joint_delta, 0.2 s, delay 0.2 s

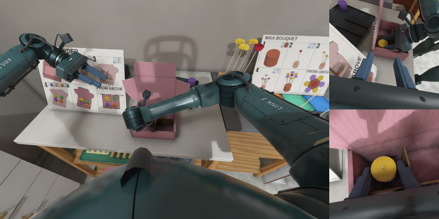R joints 75 7 -105 95 -148 90 112, 495 9 41, 67 -17 -73, -24 -97 0, 51. L joints 74 38 -64 59 -54 92 -82, 547 170 212, -21 -79 -57, -97 25 0, 40. Torso joints 433. Base. Head -9 49. Camera 106 -12 508, 65 -10 -76, -16 -99 0

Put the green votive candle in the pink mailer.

R515507515519515514493499 L500500500500500500500500 B500500500
